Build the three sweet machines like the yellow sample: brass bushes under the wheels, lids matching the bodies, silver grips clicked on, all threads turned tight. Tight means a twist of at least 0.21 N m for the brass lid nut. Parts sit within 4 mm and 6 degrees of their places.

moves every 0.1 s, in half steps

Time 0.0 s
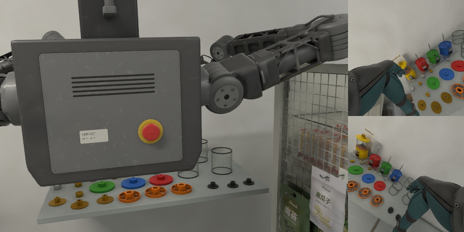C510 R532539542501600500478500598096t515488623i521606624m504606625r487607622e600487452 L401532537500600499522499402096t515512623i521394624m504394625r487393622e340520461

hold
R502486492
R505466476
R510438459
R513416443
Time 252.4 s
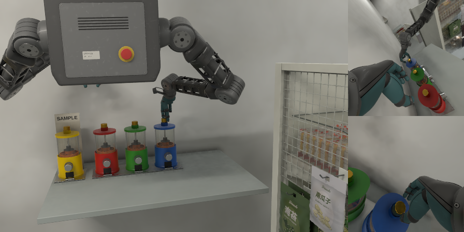C510 R485575655501600499480501598041t510517625i523573625m506574625r490541566e555530566 L397526633501600500403501474043t515482625i524424626m506424625r490460566e329517563

R434500490500488502500
R456498464502488502500t508505499
R496498424502490500500t506508499
R537502444500490500500t501502499
R554500505500488500500t498499500e545462488
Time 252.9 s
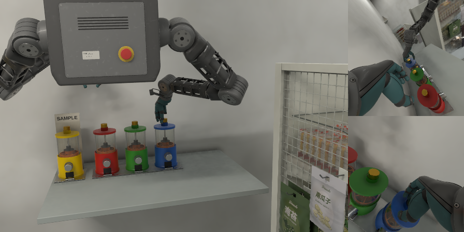C510 R479575644500600500470500595040t517520624i523575625m507577625r490541566e557530562 L397526632501600500403501474043t515482625i524424626m506424625r490460566e329517563

R574500532500488500500
R587500523498490498500
R538502540498490500500m499495500
R476502571498490500500i499491499m500499500
R443498545500490500500i500496500
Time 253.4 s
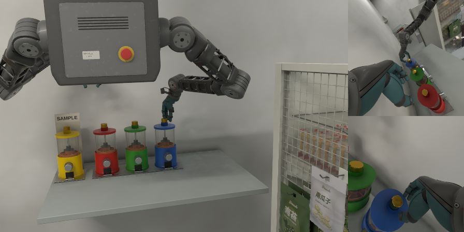C510 R487575657500600499460501592040t515519624i523574625m506574625r490541566e560525565 L397526633500600500403500474043t515482625i524424626m506424625r490460566e329517563

R451498489500488500500i500499500
R452502467502488500500
R439502477500488502500t507503500i500501500
R466498454500490502500t507505500
R516498425500490500500t506508500
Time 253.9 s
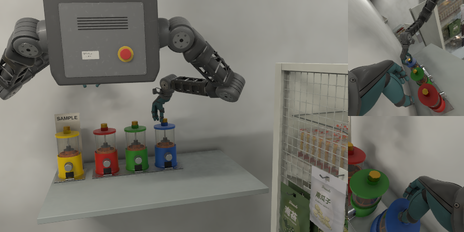C510 R477575648500600500451500587040t516519624i524574625m506574625r490541566e556528567 L397526633500600500403500474043t515482625i524424626m506424625r490460566e329517563

R551502455500490498500t501502500
R551500519500488500500t499500500
R565498550500488500500t498499500
R580500542500490498500
R527502548500490498500m499495499
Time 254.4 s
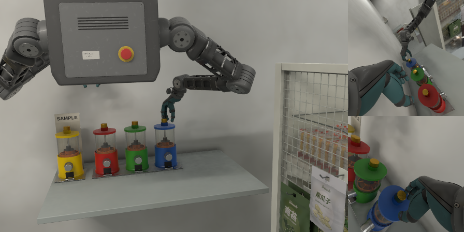C510 R492575650501600500442501581042t516520624i524580626m506575625r490541566e565520563 L397526633501600500403501474043t515482625i524424626m506424625r490460566e329517563

R459502562500490500500i499491499m500499500
R434498530500488502500i500497500
R455498479500488500500
R460502458500488500500
R446502465500490500500t505503500
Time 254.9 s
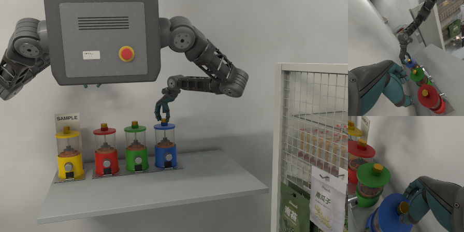C510 R480575652501600500434501575045t511513624i524574625m506574625r490541566e559524569 L398526633501600500403501474043t515482625i524424626m506424625r490460566e329517563

R479500449500490502500t506505500
R532498430500488500500t505509500
R560502465500488500500t501503500
R544500530500488500500t499500500
R551500563500490500500
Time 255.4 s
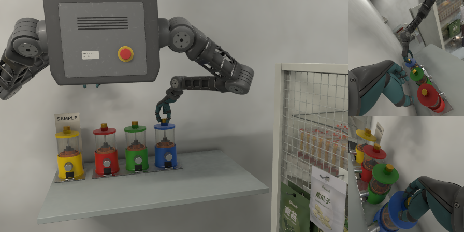C510 R484575647500600500426500567041t516520624i524574625m508579626r490541566e564520564 L396526633500600500403500474043t515482625i524424626m506424625r490460566e329517563

R569498556500490498500
R536500538498490498500i499498500m499496499
R484502531498490500500t500499500i498491499m500499500
R465502520i499495499
R483500509i500499500m500501500
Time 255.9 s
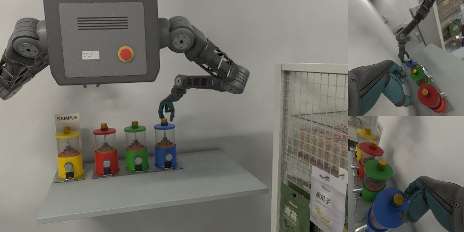C510 R487575655500600499421501562039t515519624i523573625m506574625r490541566e561520570 L397526633500600500403500474043t515482625i524424626m506424625r490460566e329517563

hold
hold
Ri500501500
hold
R496500502
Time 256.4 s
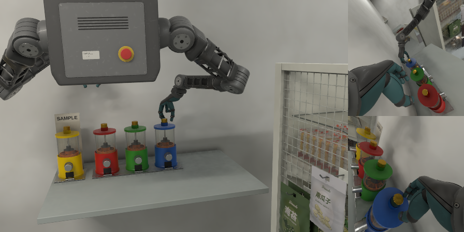C510 R487575655500600499421501562040t515519624i523574625m506575625r490541566e561520570 L397526633501600500403501474043t515482625i524424626m506424625r490460566e329517563

R479500515
R461500520
R464498494
R480500459
R471502448t503502500
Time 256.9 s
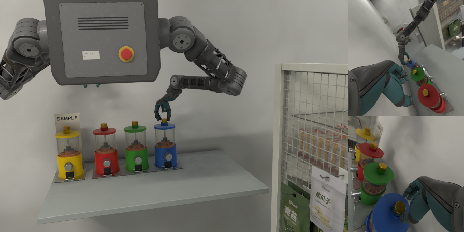C510 R482575655501600500421501562042t509517624i523575625m506575625r490541566e558522571 L397526633501600500403501474043t515482625i524424626m506424625r490460566e329517563

R454502455t507503500
R487498445t507506500e525488477
R542498436t505508500e561462453
R561502475t500502500
R540502534t498500500
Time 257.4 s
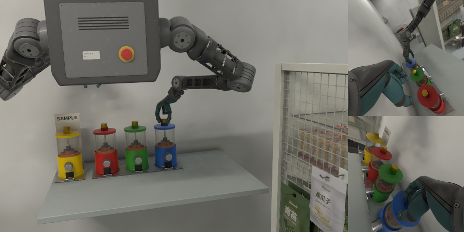C510 R484576643500600499421500562040t517520624i523575625m508577625r490541566e566518565 L397527632501600499403501474043t515482625i524424626m506424625r490460566e329517563

R542498566t498499500m499497500
R561498561m498495500
R513502551
R445502549i499492499m500499500
R429500512
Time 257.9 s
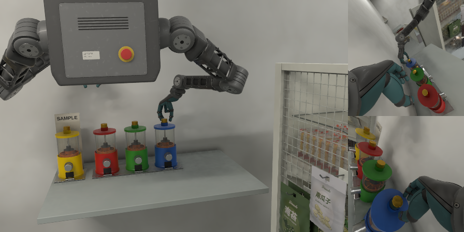C510 R483575657500600499421501562040t515519624i523574625m506574625r490541566e560521571 L397526633500600500403500474043t515482625i524424626m506424625r490460566e329517563

R462498468i500499500
R471500450m500501500
R454502455t506503500
R485500447t507505500
R542500436t505509500
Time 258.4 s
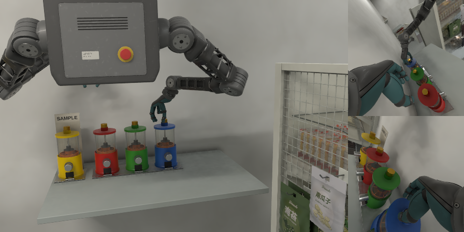C510 R477575648500600500421500562041t515518624i523574625m506575625r490541566e560522569 L397526633500600500403500474043t515482625i524424626m506424625r490460566e329517563

R561500475t501502500
R542500534t499500500
R542498566m499497499
R561498561m498495499
R513502553t499499500m499495499
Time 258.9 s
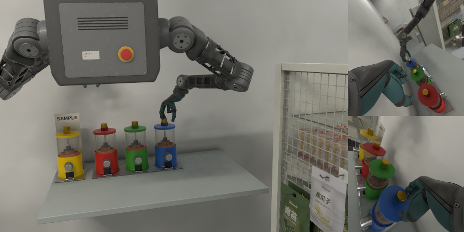C510 R491575653500600499421501562042t516520624i524580626m506574625r490541566e564518567 L397526633501600500403501474043t515482625i524424626m506424625r490460566e329517563

R447502549i499492499m500499500
R429500512
R460498468
R471500450
R454502455t507503500i500501500
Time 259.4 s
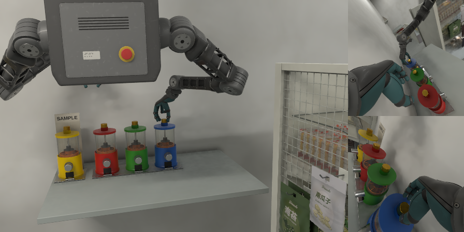C510 R480576651501600499421501562045t511513624i524574625m506574625r490541566e559522571 L398526633501600500403501474043t515482625i524424626m506424625r490460566e329517563

R487500447t507506500
R542498436t505508499
R561500475t501502500
R540500536t499500500
R542500566t498499500
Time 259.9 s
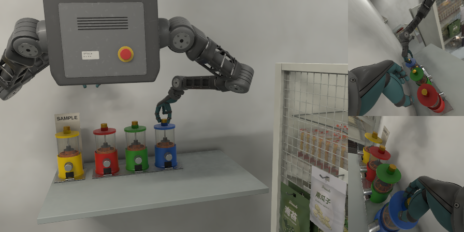C510 R484576647500600499421500561041t516520624i524574625m507578626r490541566e565519565 L396526633500600500403500474043t515482625i524424626m506424625r490460566e329517563

R563500562
R513502551m499496499e478502529
R445500549i499491500m500499500
R429498514
R462500468i500499500
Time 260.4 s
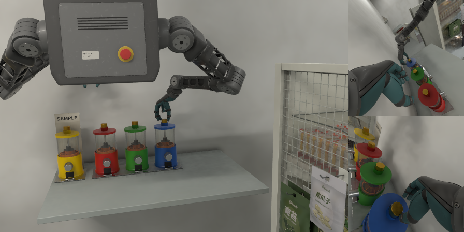C510 R482575656501600500421501562041t510517624i524573625m506574625r490541566e558521573 L397526633500600500403500474043t515482625i524424626m506424625r490460566e329517563

R471502450
R452502459t507502501i500501500
R474500471t507505500
R519498477502498500500t505509500
R546500495500492500500t501503500
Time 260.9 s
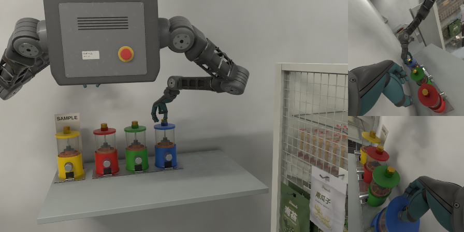C510 R480576647501600500421501561039t517520624i524574625m506574625r490541566e561521569 L397526633501600500403501474043t515482625i524424626m506424625r490460566e329517563

R535498518500486500500t499505500i500495500m500495500
R515498523500482500500
R505498510500480500500t499504500i500495500m500495500
Rt499499500i500495500m500495500
Ri500495500m500495500
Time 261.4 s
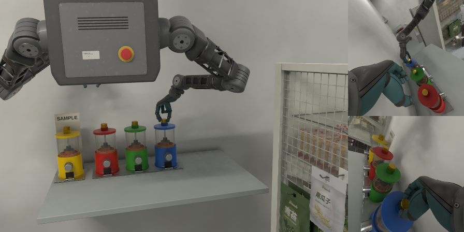C510 R483575650500600500414500550029t516523625i524567625m506567625r490541566e561519570 L397526633501600500403500474043t515482625i524424626m506424625r490460566e329517563

Ri500495500m500495500
Ri500495500m500500499
Rt500502500i500499500m500499500
R502500500500504500500t501514497i499494498m500493497r500500499
R502500500500526500500t502526493i498488496m499487496r500500497
R502500500500552500500t502524493m499488495
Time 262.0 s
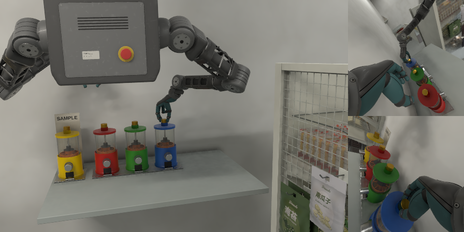C510 R483576650500600500420500560023t514526624i524563625m506565625r490541564e562519570 L397526633501600500403500474043t515482625i524424626m506424625r490460566e329517563

R502500500500566500500t502523493i498488496m499487495r500500497
R502498502500568500500t505526492i498487496m500484494r500500497
R502498502500560500500t508529490i497486495m500483493
R504498502500548498500t511532488i496485494m499481491r500500497
R504498502500528498500
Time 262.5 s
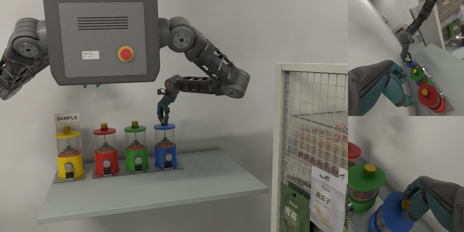C510 R483576650500600500455500589021t509527624i525561625m506566626r490541560e561524566 L397526633501600500403500474043t515482625i524424626m506424625r490460566e329517563

Rt513532488m499480491r500501497
Rt514532488i497486495m500481492
hold
Rr500501499
R500500500500500500500
Rt514532487r500501499
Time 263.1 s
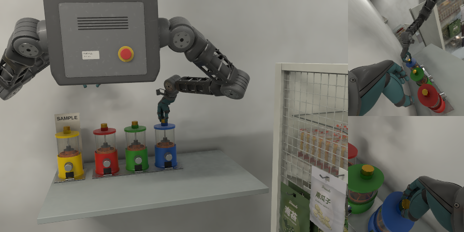C510 R483576650500600501459499591021t510527624i525561625m506565625r490543556e560525565 L397526633501600500403500474043t515482625i524424626m506424625r490460566e329517563

hold
hold
R504498500498496498500t510520494i497491497m499488495
R504498502498490498500t502503500i499498500m500498500
R504498502498478498500t500498500i500502500m500502500
R504498500500464500500t499497500i500504500m501504500
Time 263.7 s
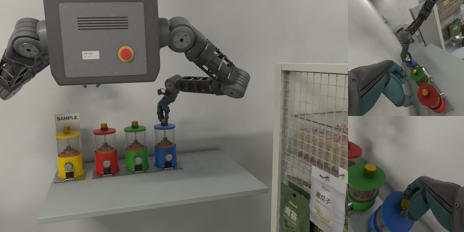C510 R483576650500600500451500587024t511525624i526562625m506566626r490543556e561523566 L397526633501600500403500474043t515482625i524424626m506424625r490460566e329517563

R504498500500448500500t500494499i500510499m500508499r500499502
R502500500500438500500t505507499i498497499m500497499r500497510
R500498502500438500500t506522496i497488498m500488497r500498507
R498500500500448500500t506534490i496481496m500481495r500500502
R500498500500468500500t504534487i497481494m499484494r500500497
